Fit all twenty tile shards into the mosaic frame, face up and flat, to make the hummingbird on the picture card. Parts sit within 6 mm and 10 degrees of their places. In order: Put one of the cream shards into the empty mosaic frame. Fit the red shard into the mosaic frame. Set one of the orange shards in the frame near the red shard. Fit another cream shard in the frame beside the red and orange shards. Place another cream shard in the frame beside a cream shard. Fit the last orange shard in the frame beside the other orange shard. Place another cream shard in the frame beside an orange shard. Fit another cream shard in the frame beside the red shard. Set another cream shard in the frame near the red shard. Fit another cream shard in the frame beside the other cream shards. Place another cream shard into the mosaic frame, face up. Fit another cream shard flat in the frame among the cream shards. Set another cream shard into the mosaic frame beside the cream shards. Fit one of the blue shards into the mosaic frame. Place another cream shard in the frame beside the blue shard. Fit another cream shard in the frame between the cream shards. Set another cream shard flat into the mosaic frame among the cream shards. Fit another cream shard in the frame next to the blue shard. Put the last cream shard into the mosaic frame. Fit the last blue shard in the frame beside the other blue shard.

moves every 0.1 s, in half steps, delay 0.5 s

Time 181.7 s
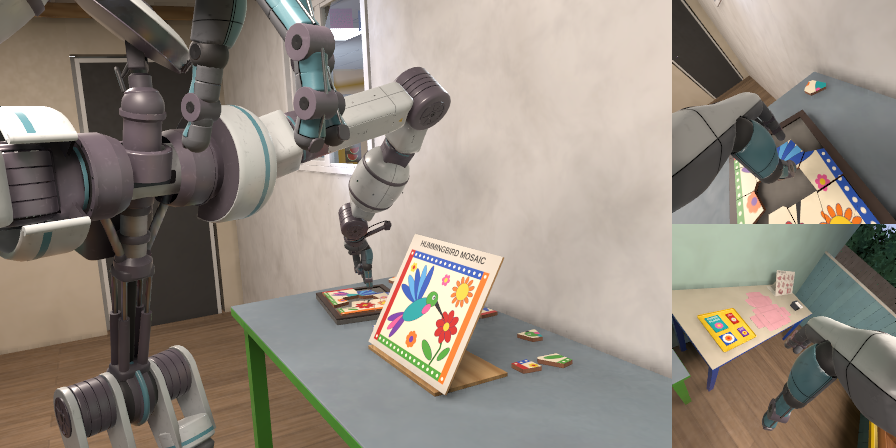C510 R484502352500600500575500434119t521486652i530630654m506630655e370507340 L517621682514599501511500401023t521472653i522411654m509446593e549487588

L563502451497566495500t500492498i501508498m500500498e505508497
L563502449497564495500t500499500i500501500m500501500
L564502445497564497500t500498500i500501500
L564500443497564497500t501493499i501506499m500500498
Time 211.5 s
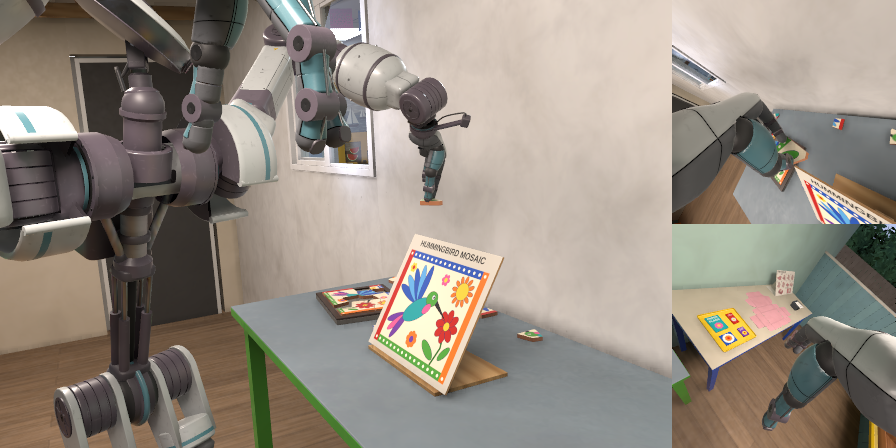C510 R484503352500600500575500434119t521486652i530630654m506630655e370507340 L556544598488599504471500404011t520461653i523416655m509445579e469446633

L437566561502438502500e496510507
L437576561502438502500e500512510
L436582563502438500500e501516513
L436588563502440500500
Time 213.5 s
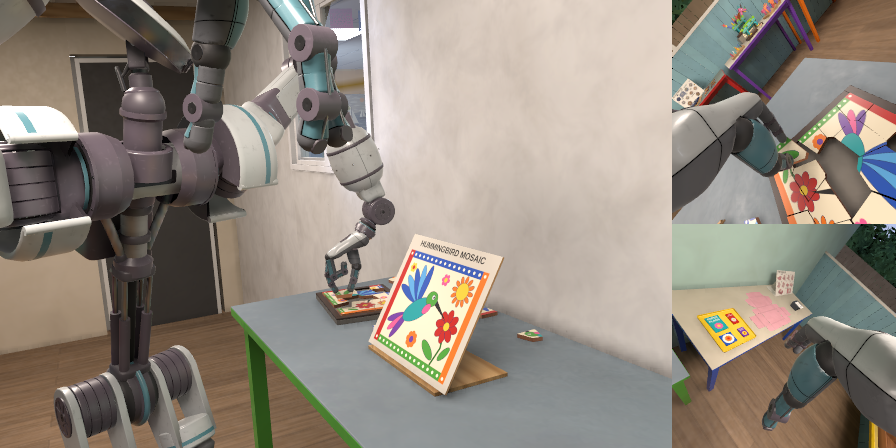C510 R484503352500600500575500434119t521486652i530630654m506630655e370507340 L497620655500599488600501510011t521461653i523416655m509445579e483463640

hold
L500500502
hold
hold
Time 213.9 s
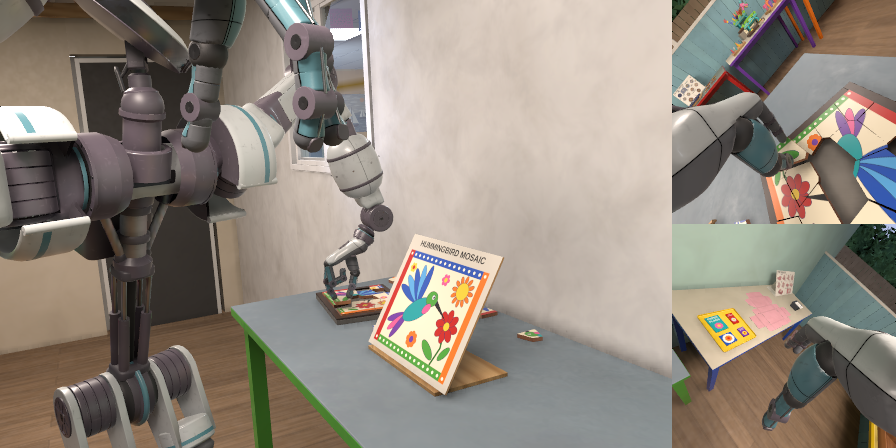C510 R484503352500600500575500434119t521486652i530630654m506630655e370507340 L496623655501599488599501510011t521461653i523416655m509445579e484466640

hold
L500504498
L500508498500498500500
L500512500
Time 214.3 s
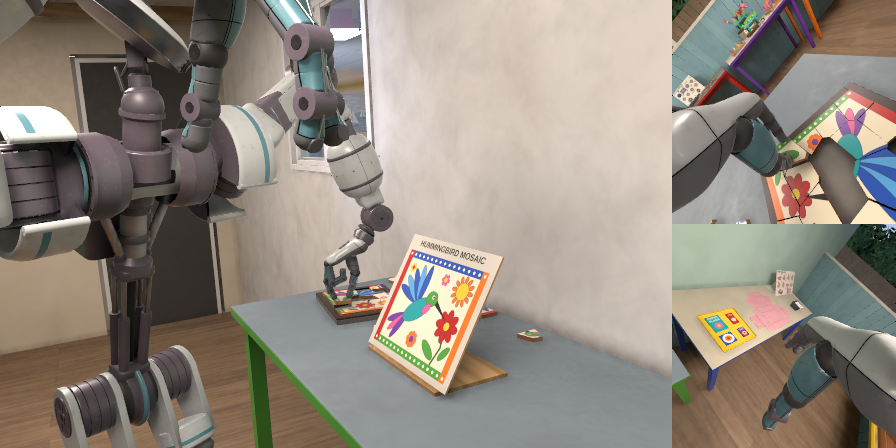C510 R484502352500600500575500434119t521486652i530630654m506630655e370507340 L496623655501599488599500510011t521461653i523416655m509445579e484466640

L500512500
L502508500
L502504502
hold
L500502500
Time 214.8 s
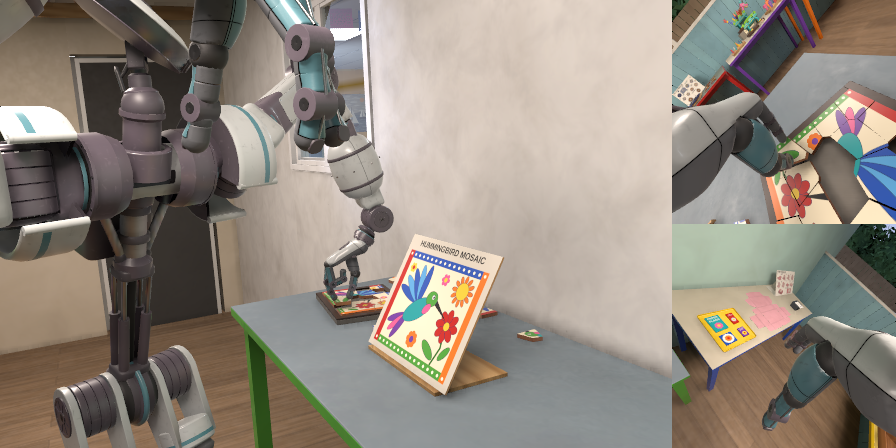C510 R484503352500600500575500434119t521486652i530630654m506630655e370507340 L497624655501599488599501511011t521461653i523416655m509445579e485467641

L498502498
L498504498
hold
hold
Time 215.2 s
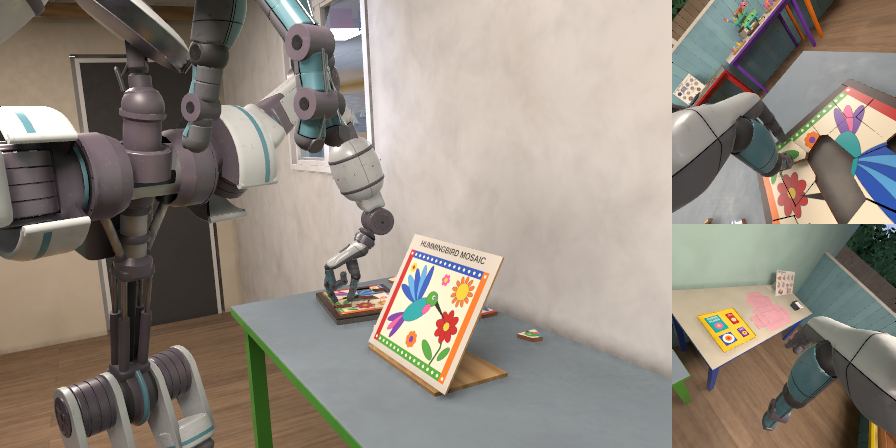C510 R484502352500600500575500434119t521486652i530630654m506630655e370507340 L497625655501599488599501511011t521461653i523416655m509445579e486468641

hold
L500502500t503484495i502515496m500500501
Lt502495498i501507498m500501506
L500502500t501507500i499499500m500502510
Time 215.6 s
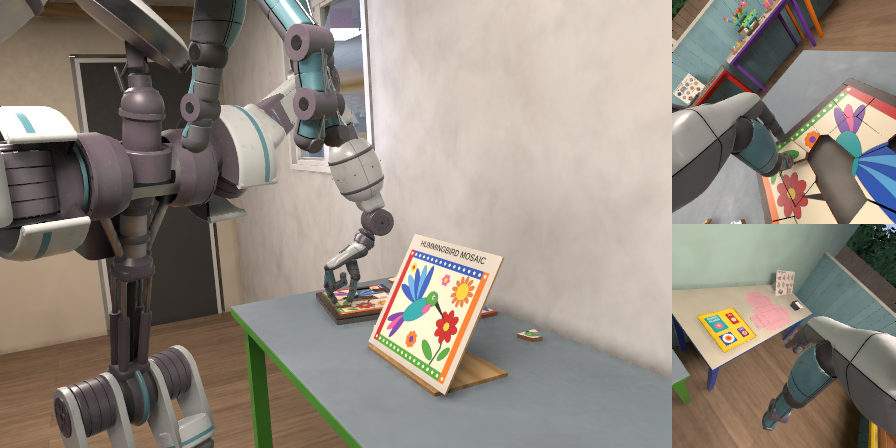C510 R484502352500600500575500434119t521486652i530630654m506630655e370507340 L497626655501599488599500511011t521461653i523416655m509445579e486468641

L500500500t501511500i499495500m500500508
L500496500t500512500i499494500m500500504
L500490500t500507500m500500503
L500484500t500502500i500499500m500500503
L500480500
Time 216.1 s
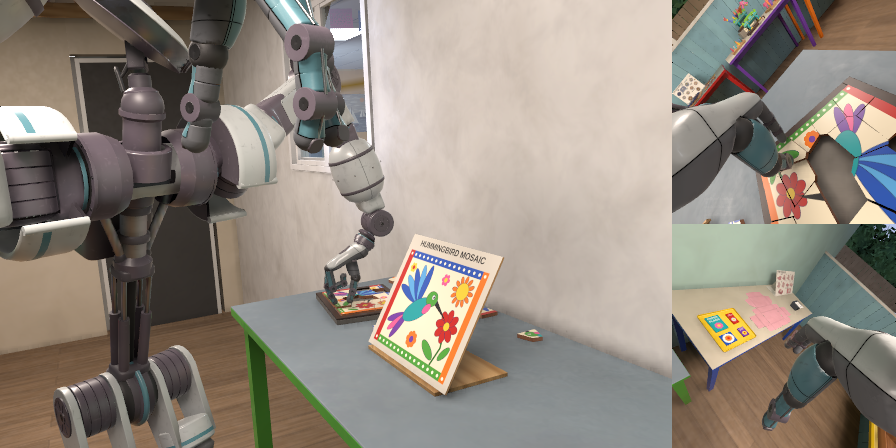C510 R484503352500600500575500434119t521486652i530630654m506630655e370507340 L497626655501599488599500511011t521462653i523416654m509446582e486468641

L500486500m500500503
Lm500500502
hold
hold
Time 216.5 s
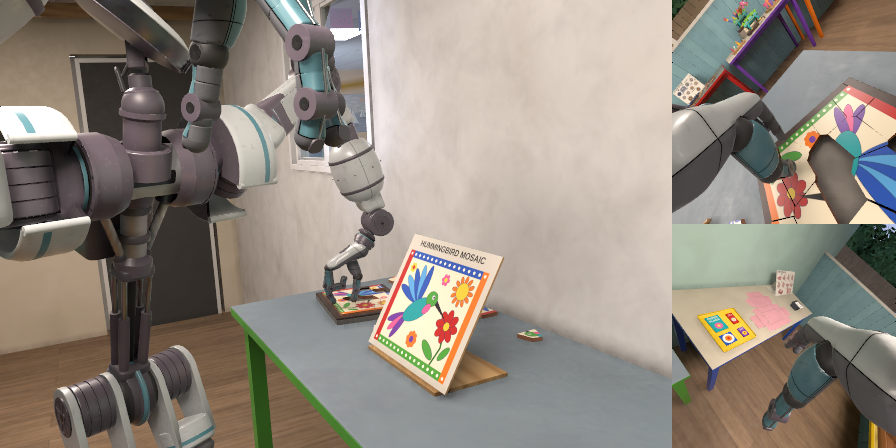C510 R484503352500600500575500434119t521486652i530630654m506630655e370507340 L497625655501599488599501511025t521474653i522411654m509446589e485467640

L500494500500504500500t500497500i500502500
L500488500500510500500t500495500i500504500
L500484500500524498500
L502486500503540497500t500497500i500504500e501476488
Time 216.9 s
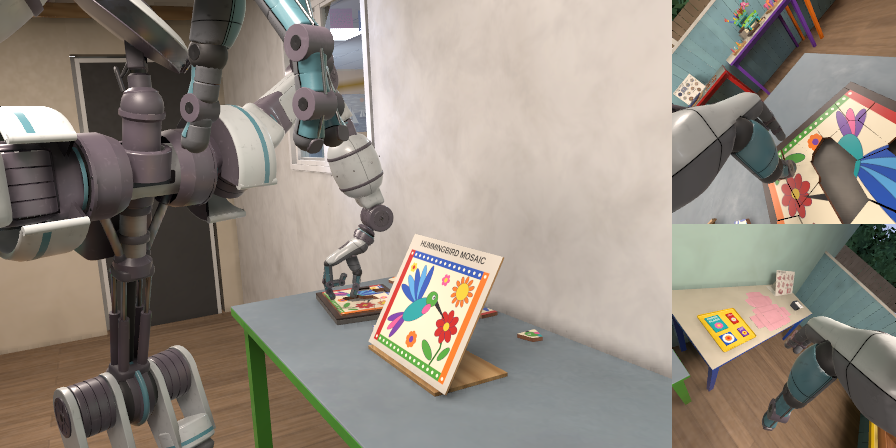C510 R484503352500600500575500434119t521486652i530630654m506630655e370507340 L497623655501599488599500511025t521473653i522410654m509446592e485466640

L502490502503552497500t500499500i500501500
L503496503503558497500t500493499i501507499m500500498
L503500503503562495500t499499500i500502500m500500501
L503502503501564494500t500496499i500505499m500499500e515476479
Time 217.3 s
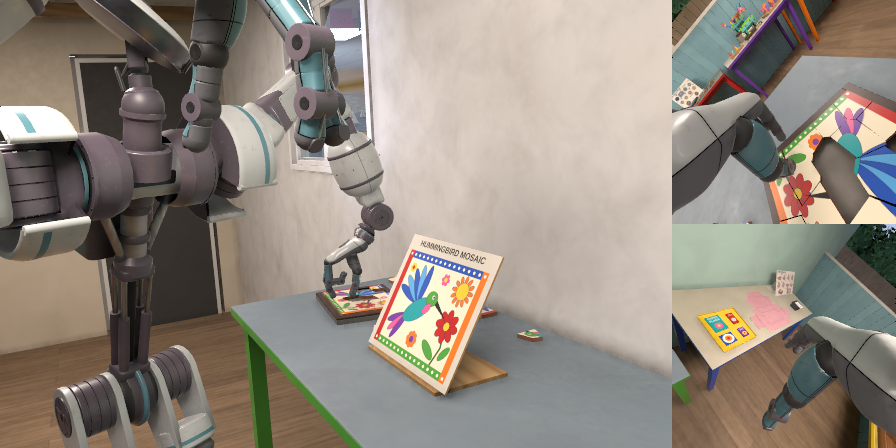C510 R484502352500600500575500434119t521486652i530630654m506630655e370507340 L497621655500599488600500505020t522470653i522413654m509446592e484464640

L501500504501564494500t500502501i500498501m500500501
L501498504501562494500
L502498502502562492500m500500501e508480483
L502500502500564492500t500501500
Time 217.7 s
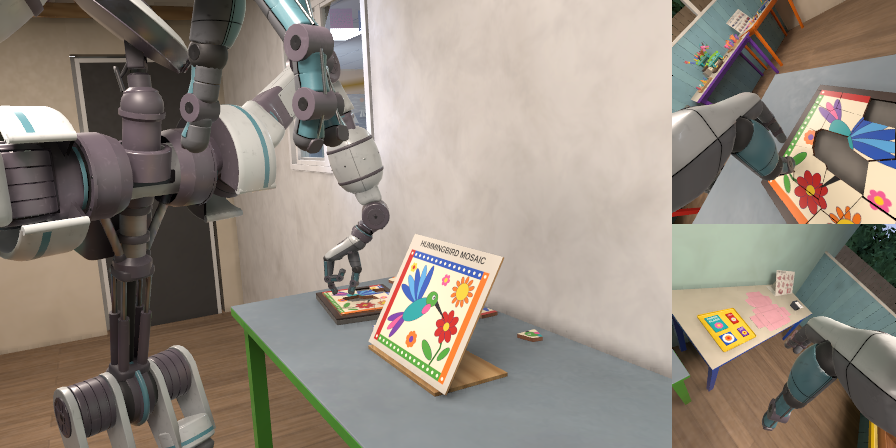C510 R484503352500600500575500434119t521486652i530630654m506630655e370507340 L497619656499599490594498467013t522465653i523418654m509446592e486459636

L501500504499564494500
L501500504499562494500e474490506
L501500504497562493500
L501500506495562493500
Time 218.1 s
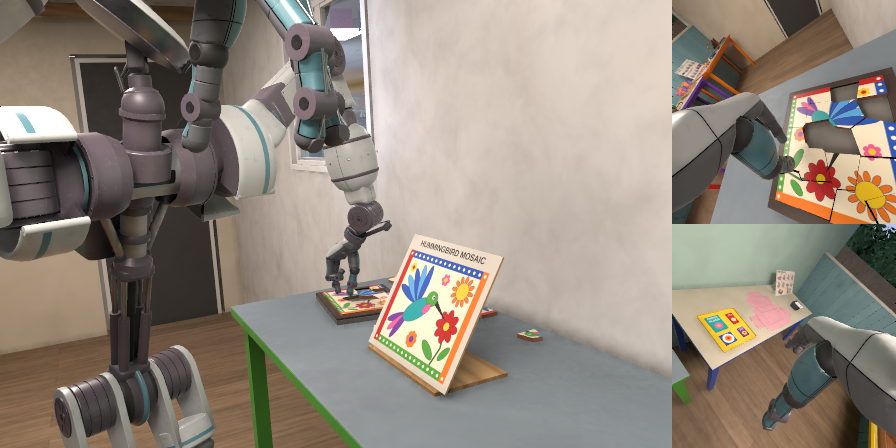C510 R484502352500600500575500434119t521486652i530630654m506630655e370507340 L498619657498600491569495428015t521467654i523417655m509446593e490455632

L501502506495562495500
L503500505495562495500
L503500505495562495500e402504533
L503500505495560495500e387510536
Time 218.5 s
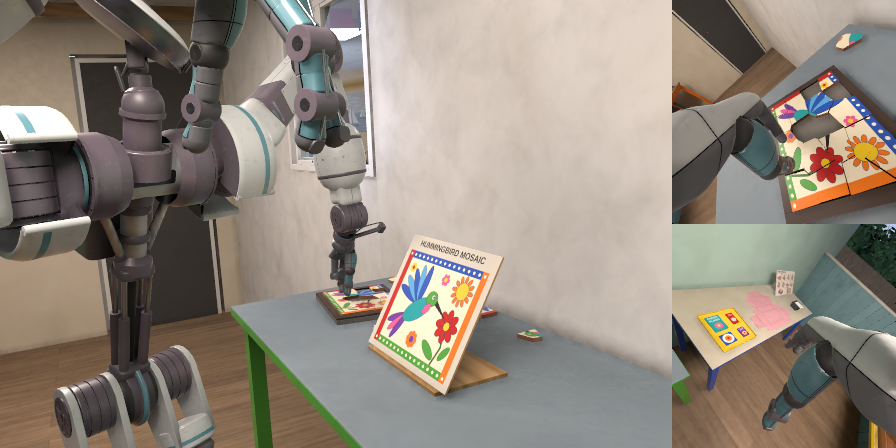C510 R484503352500600500575500434119t521486652i530630654m506630655e370507340 L498619658497599490522491403016t521467653i523416655m509446593e486451631

L501502504497552495500
L501502506497542495500
L501502504497528497500
L502502502498514500500
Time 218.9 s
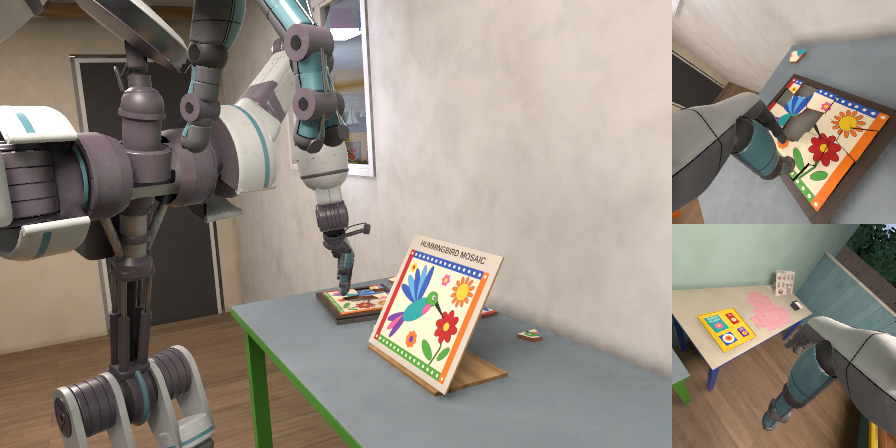C510 R484503352500600500575500434119t521486652i530630654m506630655e370507340 L499619659494599489476488404016t521467653i523416655m509446593e472451636

L502502500498506500500
hold
hold
hold
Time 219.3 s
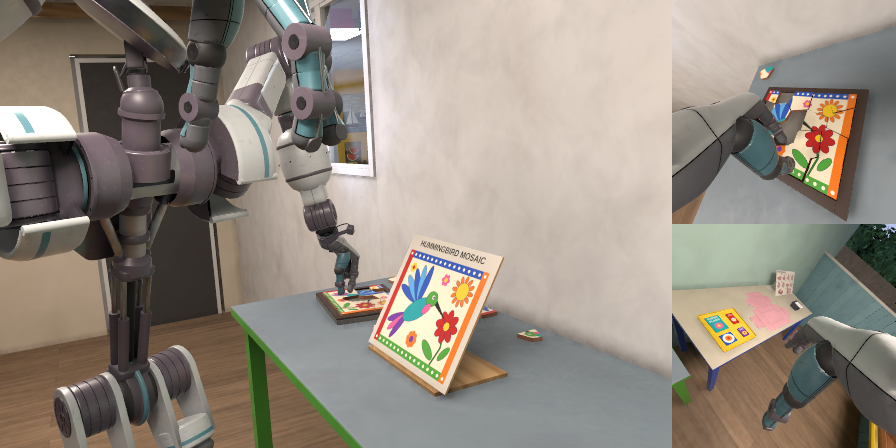C510 R483502352500600500575500434119t521486652i530630654m506630655e370507340 L499620660492599489447486417016t521467653i523416655m509446593e457453641

hold
hold
hold
L500510500
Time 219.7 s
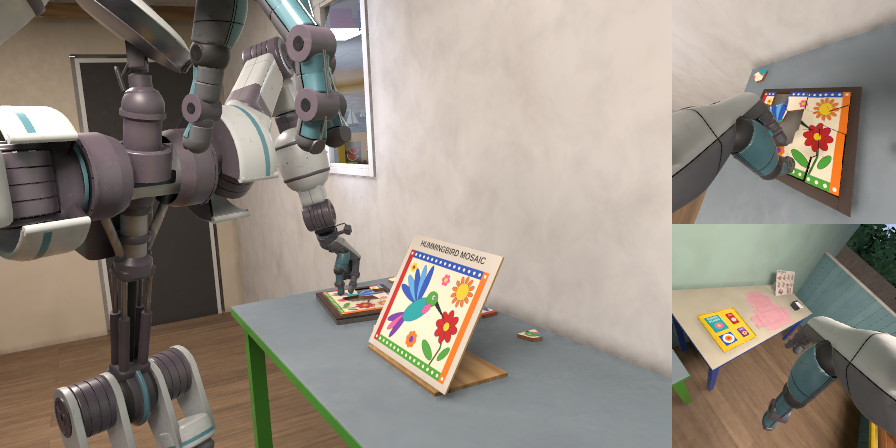C510 R484503352500600500575500434119t521486652i530630654m506630655e370507340 L499620659492599488444486418016t521467653i523416655m509446593e455453641

L500520502
L502524502502500500500
L502522502
L502518500
L500514500
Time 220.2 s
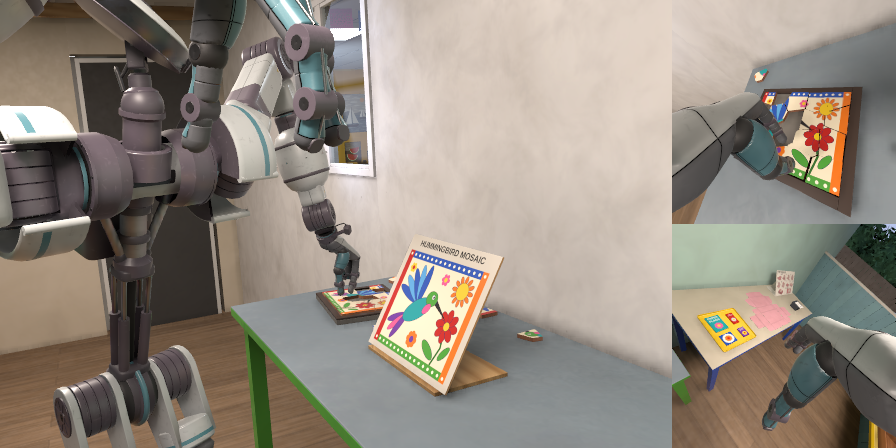C510 R484503352500600500575500434119t521486652i530630654m506630655e370507340 L499620660492599488444486418016t521467653i523416655m509446593e455453641

hold
hold
L498500500
L498500498
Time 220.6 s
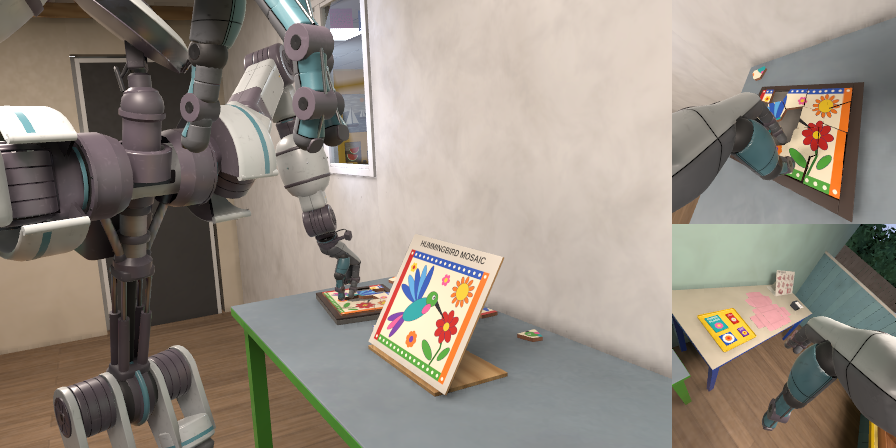C510 R484502352500600500575500434119t521486652i530630654m506630655e370507340 L499625660492599489444486418016t521467653i523416655m509446593e456458643

L497500495
L497500495
L497500495
hold
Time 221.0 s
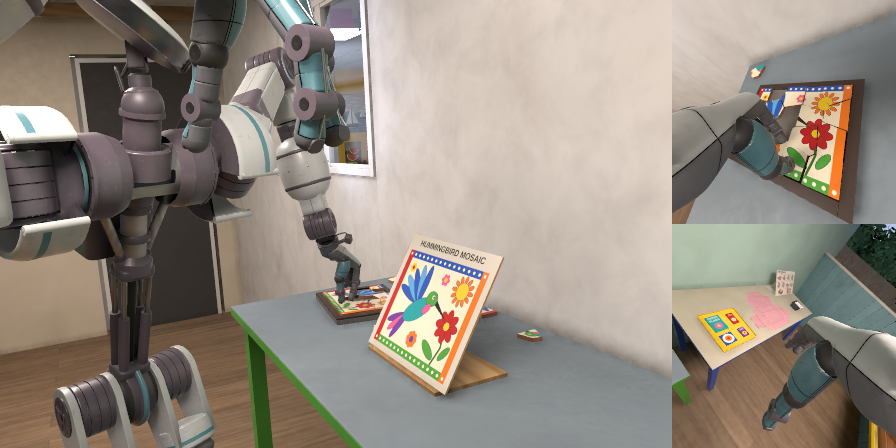C510 R484503352500600500575500434119t521486652i530630654m506630655e370507340 L499626660492599489444486418016t521467653i523416655m509446593e456460644

L498500498
hold
hold
hold
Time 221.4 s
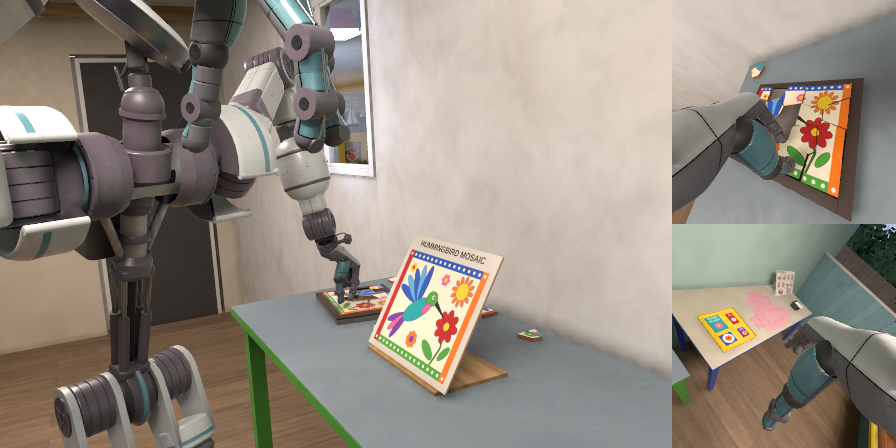C510 R484503352500600500575500434119t521486652i530630654m506630655e370507340 L499626659492599489444486418016t521467653i523416655m509446593e456460644

Li499501500
hold
hold
L498500498i500501499
hold
L498500498i500501499
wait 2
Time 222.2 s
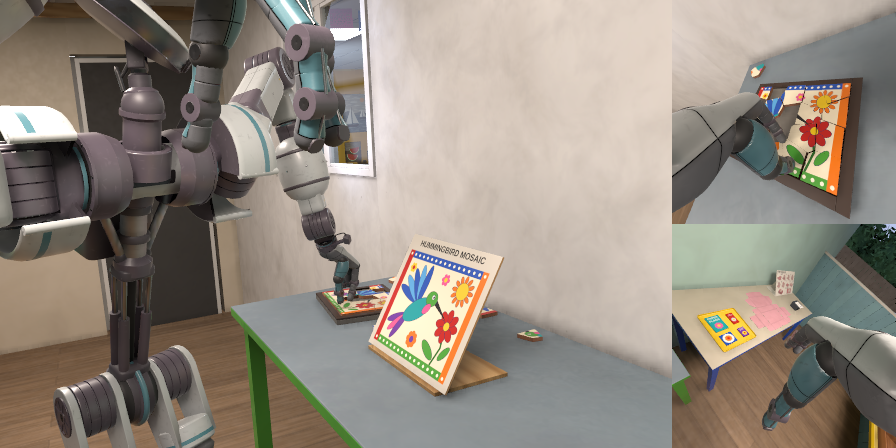C510 R484503352500600500575500434119t521486652i530630654m506630655e370507340 L498626659492599489444486418016t521467653i523416655m509446593e456460644

hold
hold
Li500500501
hold
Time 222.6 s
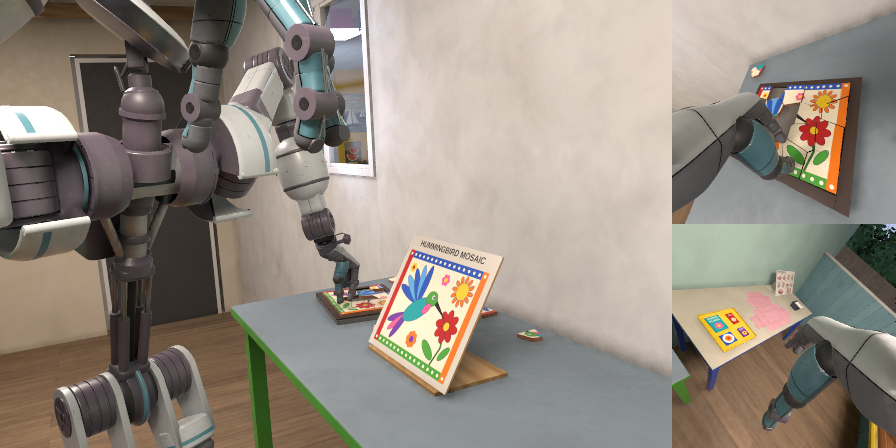C510 R484503352500600500575500434119t521486652i530630654m506630655e370507340 L498626658492599489444486418015t521467653i523417654m509446593e455460644

hold
Li500499500
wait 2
L502498502
L502494502
L502484502
L500476500
L500482500e500482490
L500492500e503492495
Le502498498
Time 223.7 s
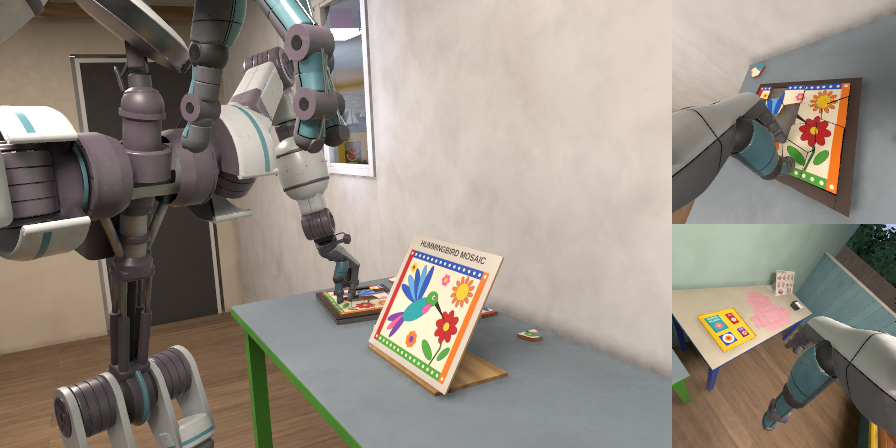C510 R484502352500600500575500434119t521486652i530630654m506630655e370507340 L498626659492599489444486418016t521467653i523417655m509446593e455459644

hold
hold
hold
L503494505500502498500
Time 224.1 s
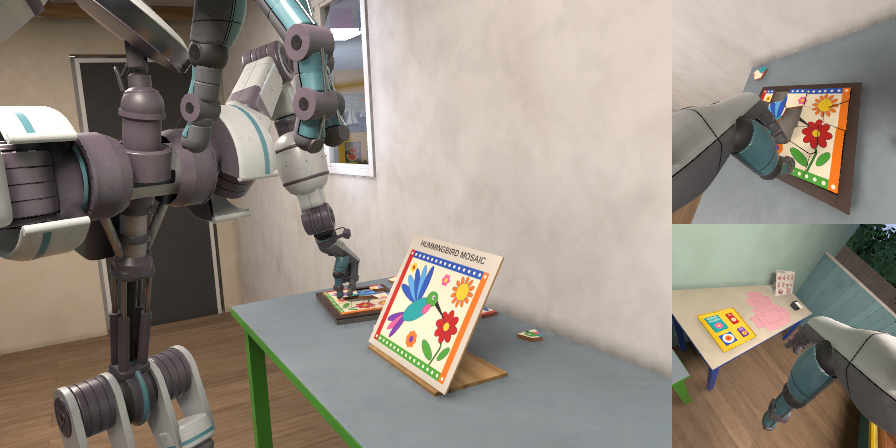C510 R484503352500600500575500434119t521486652i530630654m506630655e370507340 L498622659492599489444486418016t521467653i523417655m509446593e455456642

L508488512503502497500
L520484531510504494500
L532484548515506489500
L543490563518508486500e470524516
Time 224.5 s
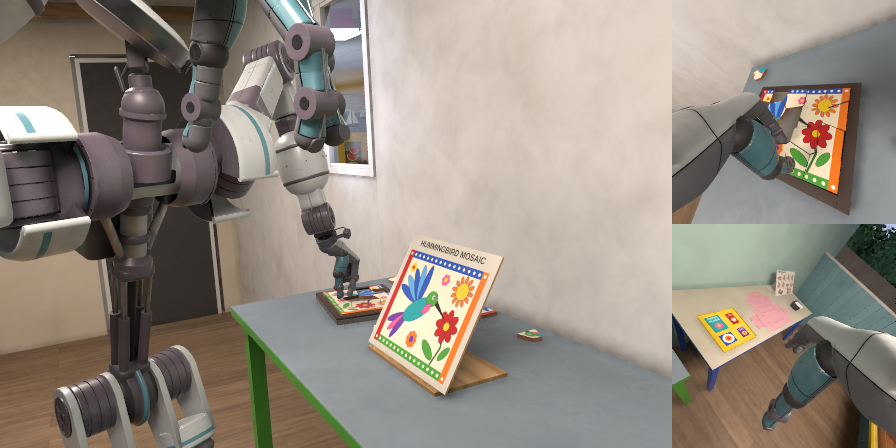C510 R484502352500600500575500434119t521486652i530630654m506630655e370507340 L498622659492599489444486418016t521467653i523417655m509446593e455456642

L546498568520510484500e470536522
L543502563518510486500
L534504551515506487500
L521504534510504490500
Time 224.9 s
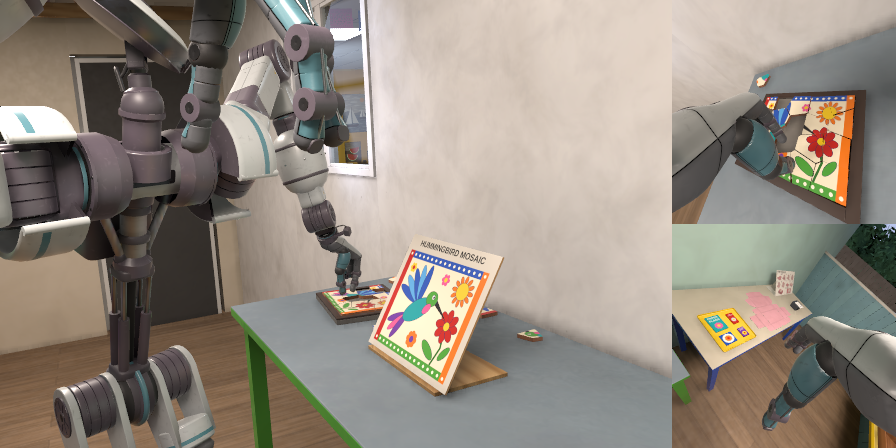C510 R484503352500600500575500434119t521486652i530630654m506630655e370507340 L503619665496600495441494419016t521467653i523417655m509446593e451456643

L512506517508502494500
L506504508
L502504500
L500502500
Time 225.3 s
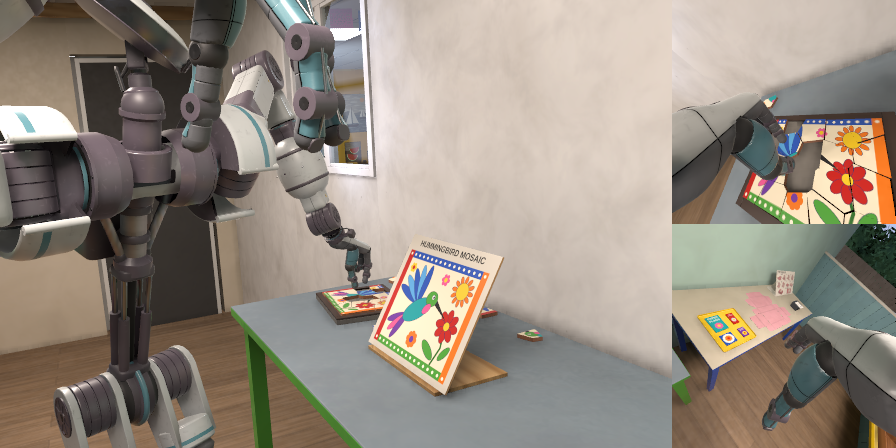C510 R484502352500600500575500434119t521486652i530630654m506630655e370507340 L511619678505600506437508423016t521467653i523417655m509446593e447461646

hold
hold
hold
hold
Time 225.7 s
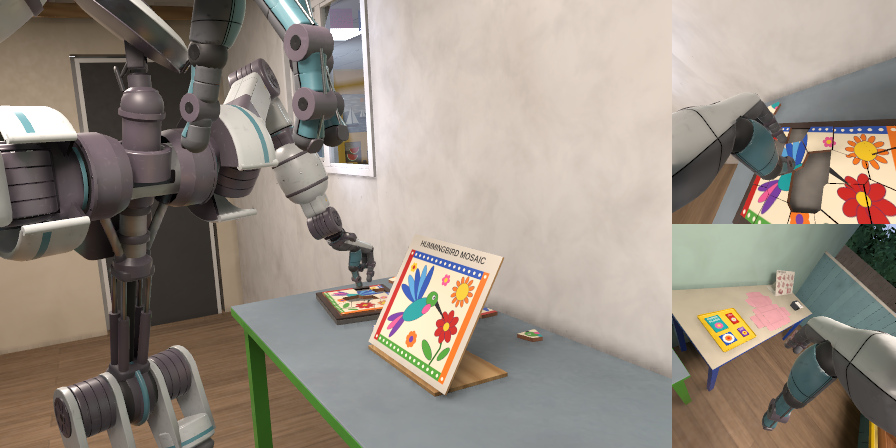C510 R484503352500600500575500434119t521486652i530630654m506630655e370507340 L514620681509599511436514424016t521467653i523417655m509446593e444467649

L500510500500502500500
L502520502
L501526504
L501524504
L502518500
L502512500
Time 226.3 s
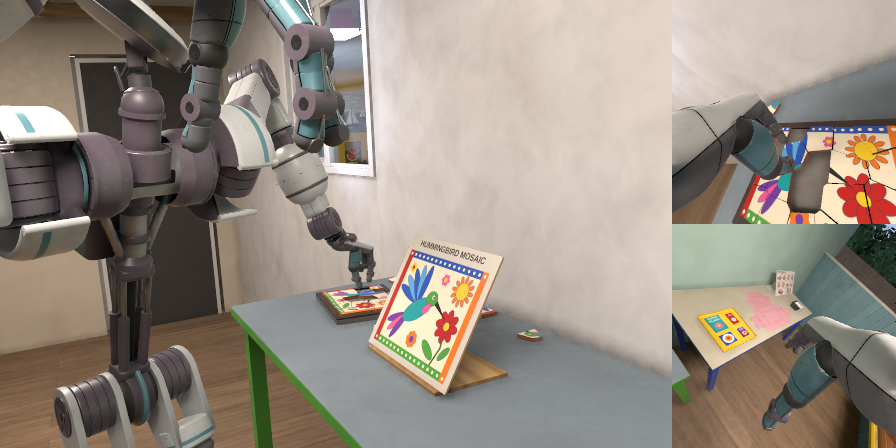C510 R484502352500600500575500434119t521486652i530630654m506630655e370507340 L514620681509599511436514424016t521467653i523417655m509446593e444467649

L500506500
L500502500
hold
L502500502
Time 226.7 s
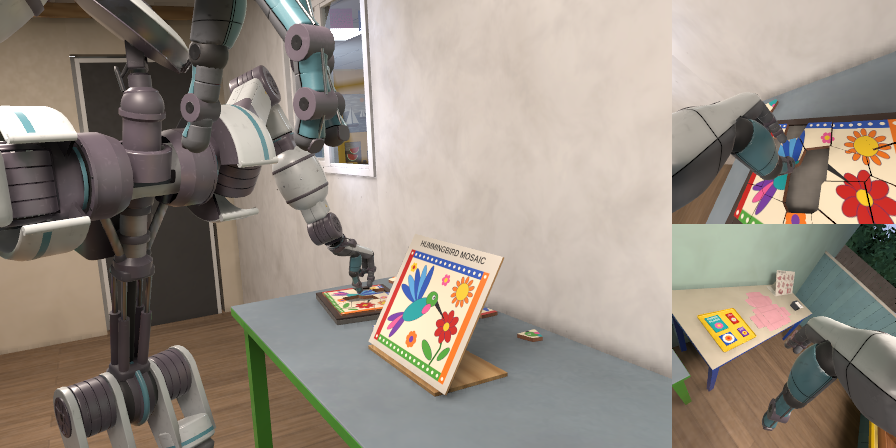C510 R484502352500600500575500434119t521486652i530630654m506630655e370507340 L514625682509599511436514425016t521467653i523417655m509446593e444472651

L503500505
hold
L503500503
Le513496499
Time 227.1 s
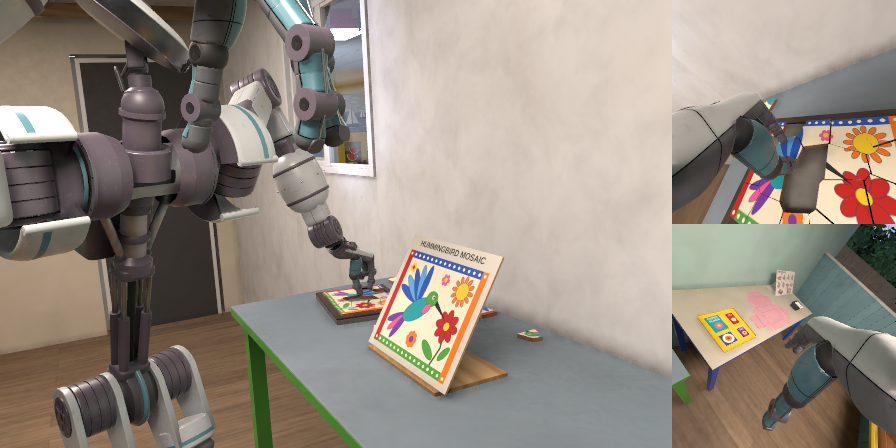C510 R484503352500600500575500434119t521486652i530630654m506630655e370507340 L514626682509599511436514425016t521467653i523417655m509446593e444473651

hold
hold
hold
hold
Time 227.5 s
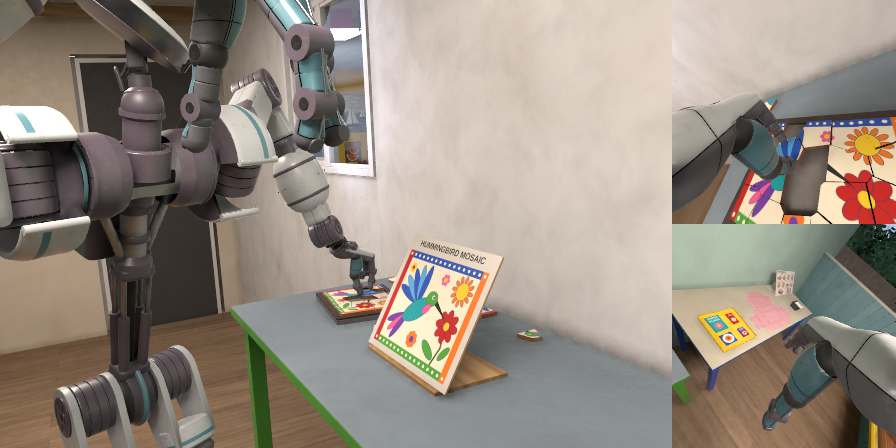C510 R484503352500600500575500434119t521486652i530630654m506630655e370507340 L515626683509599511436514425016t521467653i523417655m509446593e444473651

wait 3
L498498498
L498494498
L498484498
L498476500
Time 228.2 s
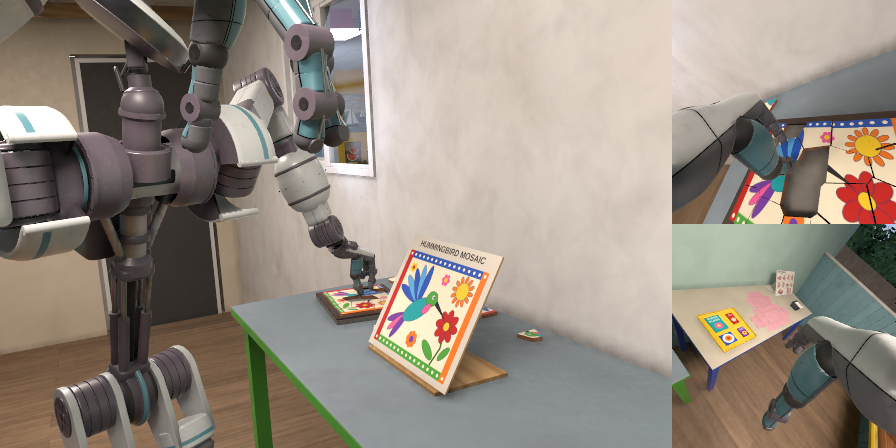C510 R484503352500600500575500434119t521486652i530630654m506630655e370507340 L515626683509599511436514425016t521467653i523417655m509446593e446473651

L498482500
hold
hold
hold
hold
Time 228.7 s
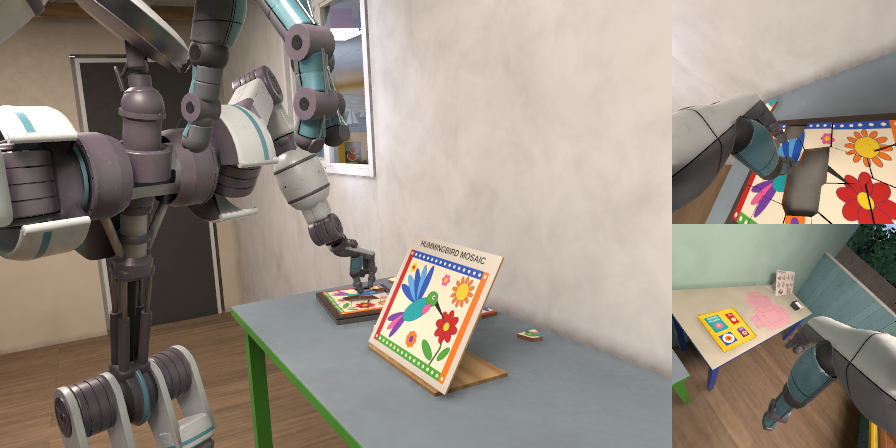C510 R484502352500600500575500434119t521486652i530630654m506630655e370507340 L515624682509599511436514425016t521467653i523417655m509446593e445471650

L505492507500498502500t500501500i499499500
L511484517498494502500t500505500i499495500
L524480540496484501500t500508500i499492500
L538480566494474499500
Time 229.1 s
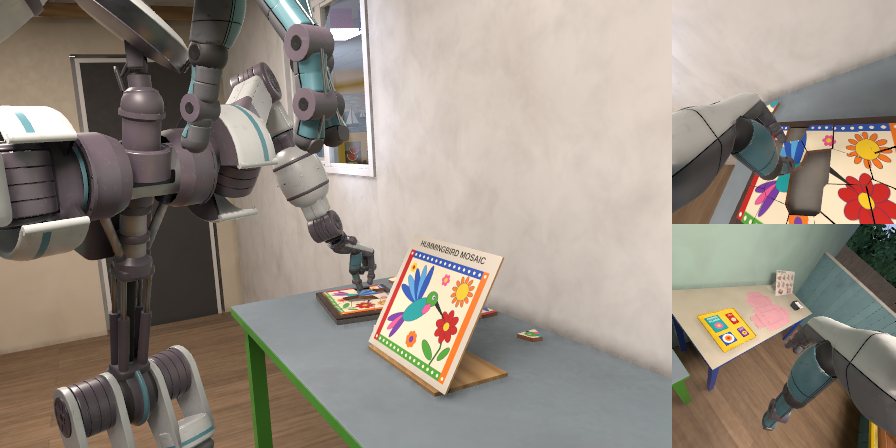C510 R484502352500600500575500434119t521486652i530630654m506630655e370507340 L514623682509599511436514425016t521467653i523417655m509446593e445469650

L552486588492466498500
L559494600492462500500e597504489
L560500604492460500500e606516487
L560500604492460498500e610524484
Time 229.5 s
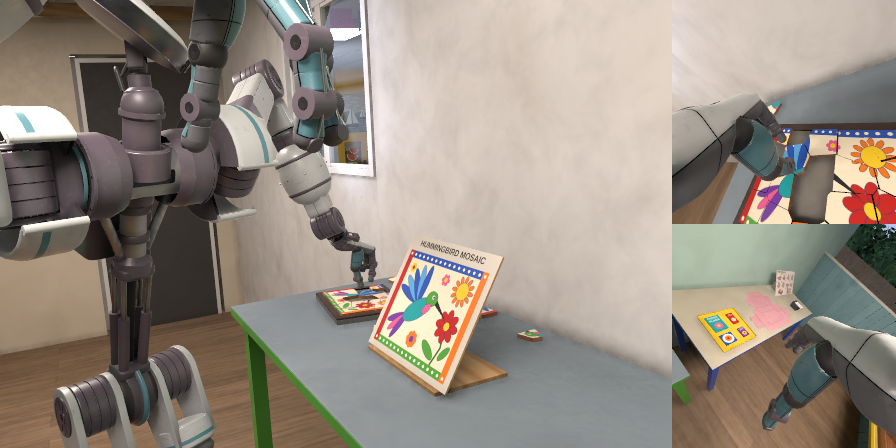C510 R483503352500600500575500434119t521486652i530630654m506630655e370507340 L517620687508599510440513421023t521472653i522412655m509446593e449466648

L551500592495464497500e609526480
L544500578497468497500e601528478
L536502566496474499500e594532476
L529504552498480498500e572532480
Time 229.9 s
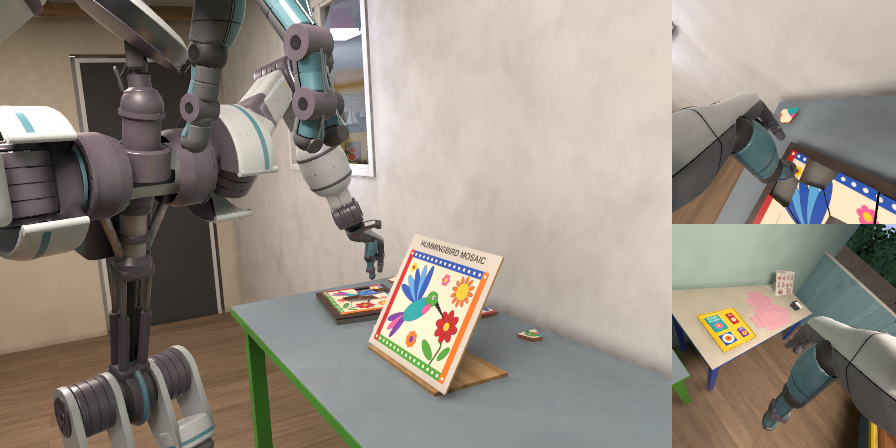C510 R484502352500600500575500434119t521486652i530630654m506630655e370507340 L527618704507600505460508409028t521475653i522409655m509446593e462466647

L520508537500486498500e557530484
L516510530500488500500e551528485
L516508530500488500500e546532488
L514514528500490498500e528534494
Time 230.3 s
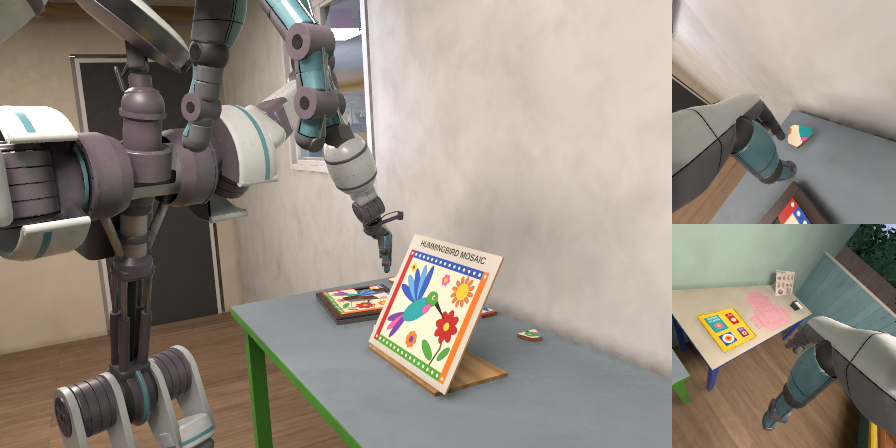C510 R484502352500600500575500434119t521486652i530630654m506630655e370507340 L538618723509600500486501401028t521475653i522409655m509446593e490473641

L513520524500492498500e509536506
L509522516500494500500e502530509
L506516510e505520503
L501510504e511512498
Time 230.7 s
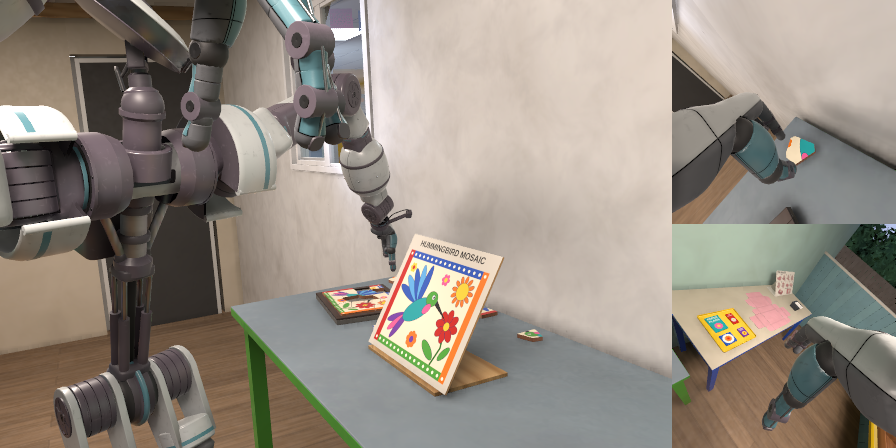C510 R484502352500600500575500434119t521486652i530630654m506630655e370507340 L542620730510600500495500400028t521475653i522409655m509446593e500478638

Le507504495
hold
hold
L500500500
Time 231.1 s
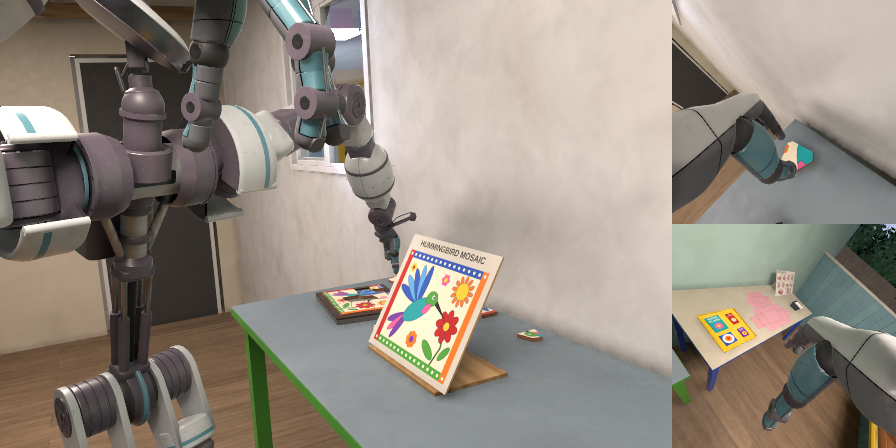C510 R484502352500600500575500434119t521486652i530630654m506630655e370507340 L544625734510599500500500400028t521475653i522409655m509446593e503486639

hold
hold
hold
L500502500
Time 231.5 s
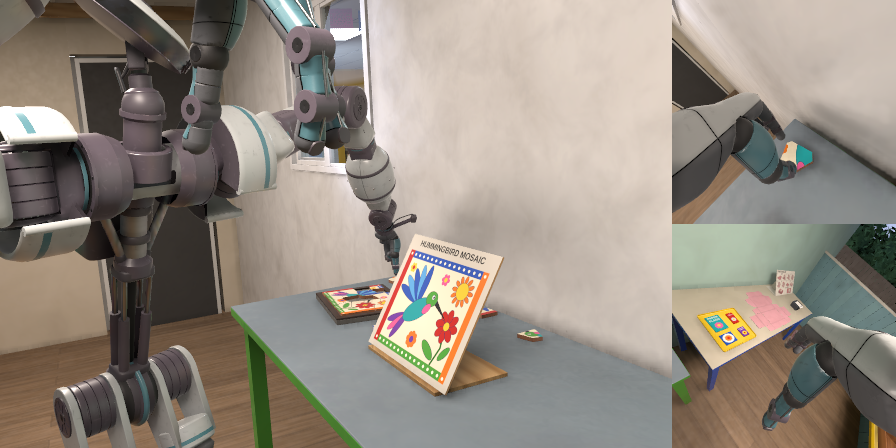C510 R484503352499600500575501434119t521486652i530630654m506630655e370508340 L544625734510599500500500400028t521475653i522409655m509446593e504486639

L506510501498502500500
L511518505498506500500
L509524504
L505526503500502498500
L502520500
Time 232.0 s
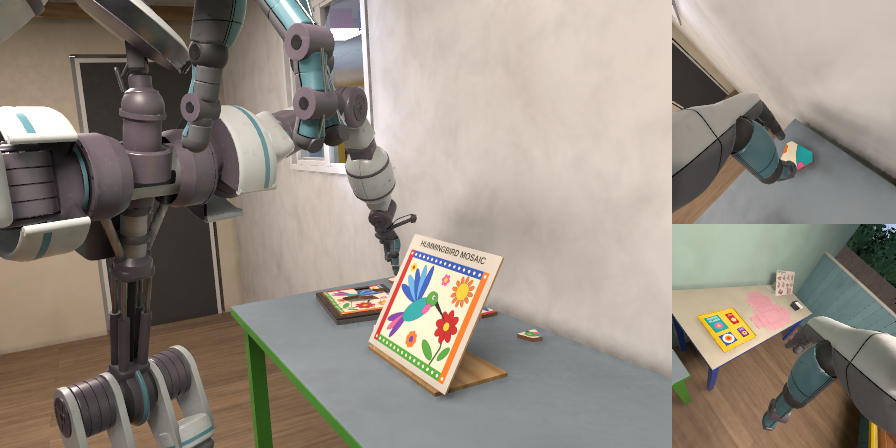C510 R484502352500600500575500434119t521486652i530630654m506630655e370507340 L544625734510599500500500400028t521475653i522409655m509446593e504486639

L502510500
hold
L500502500
hold
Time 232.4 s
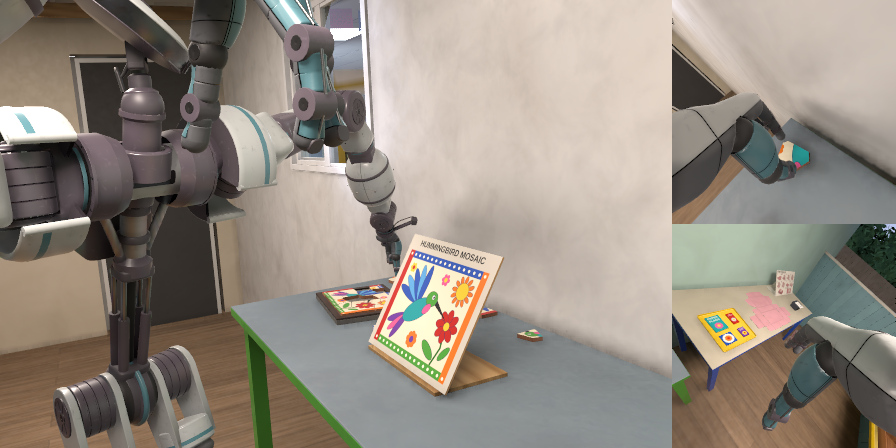C510 R483502352500600500575500434119t521486652i530630654m506630655e370507340 L546629734510599499498499400028t521475653i522409655m509446593e504491640

hold
hold
hold
Lt500497500i500503500
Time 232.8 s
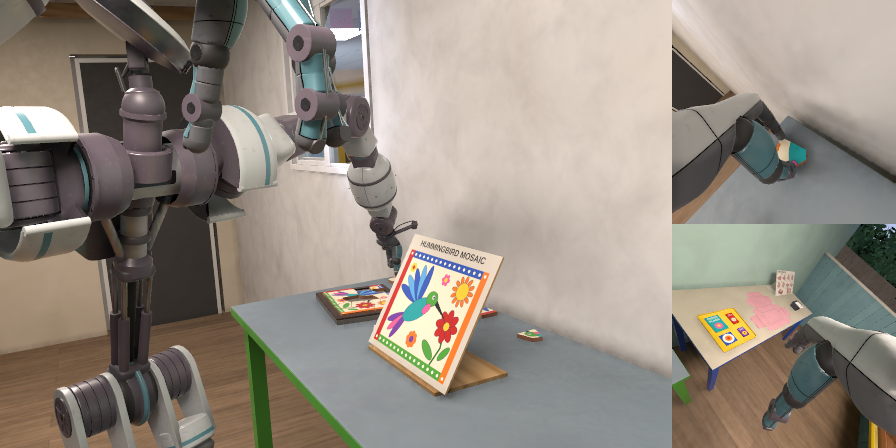C510 R484503352500600500575500434119t521486652i530630654m506630655e370507340 L546631734511599499497500400028t521475653i522408655m509446593e505492639

Lt500494500i500506500
Lt500494500i500501500
Lt500494500
Lt500499500i500502500
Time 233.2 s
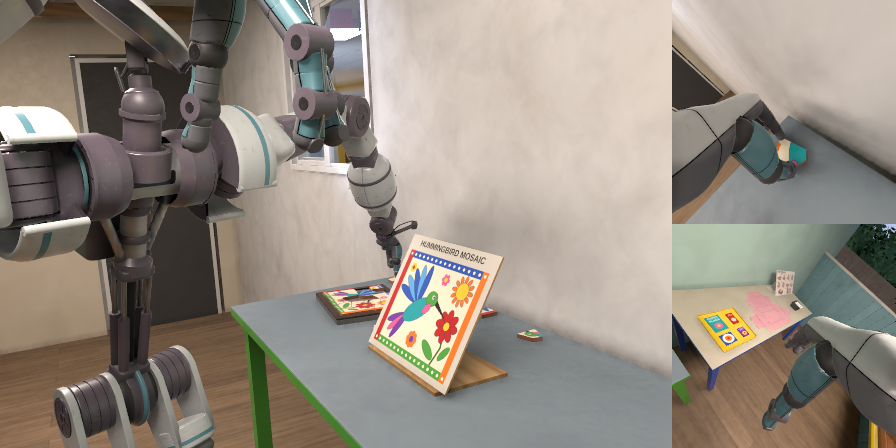C510 R484503352500600500575500434119t521486652i530630654m506630655e370507340 L546631734511599499497500400028t521475653i522409655m509446593e505492639

Lt500493498i501510498m500500498
Lt501486497i502517497m500501496
Lt502481495i503520495
Lm500500496
L500496500m500500496
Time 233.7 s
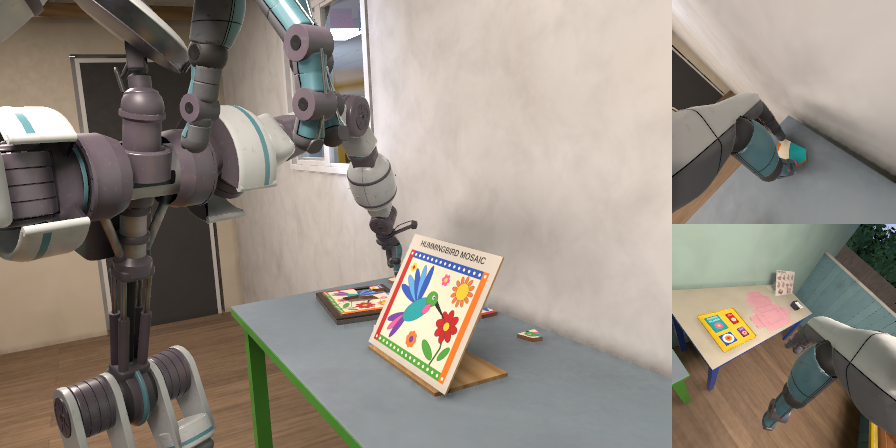C510 R484503352500600500575500434119t521486652i530630654m506630655e370507340 L546631734511599499497500400023t521471654i522410655m509446593e505492639

L500488500m500500496
L500476500m500500496
L500468500
L498468500m500500496
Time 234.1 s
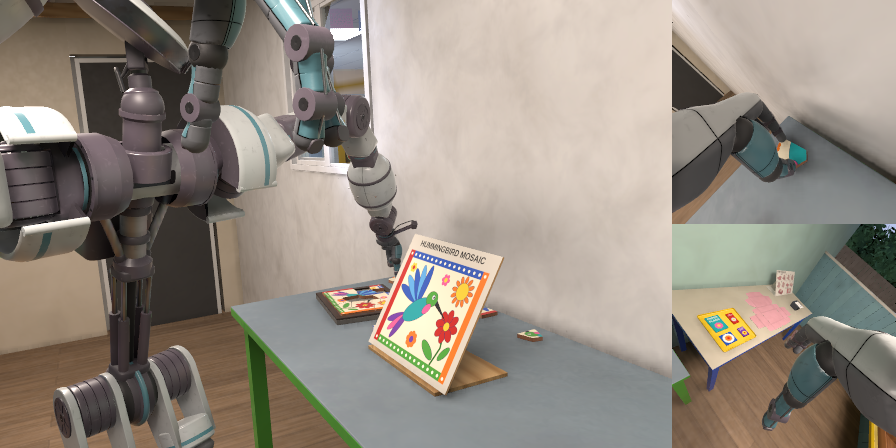C510 R484503352500600500575500434119t521486652i530630654m506630655e370507340 L546631735511599499497500400021t521472653i523414655m509446589e505492639

L498476498
L500486500m500500497
Lm500499498
hold
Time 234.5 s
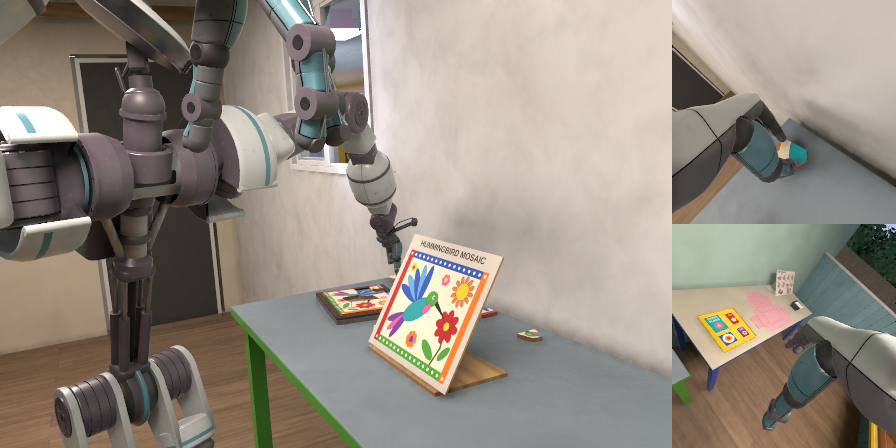C510 R484502352500600500575500434119t521486652i530630654m506630655e370507340 L546626735511599500497500400021t521471653i523414655m509446584e503488640

Lm500498498
L498498498
L495488493500496500500
L489478483500490500500
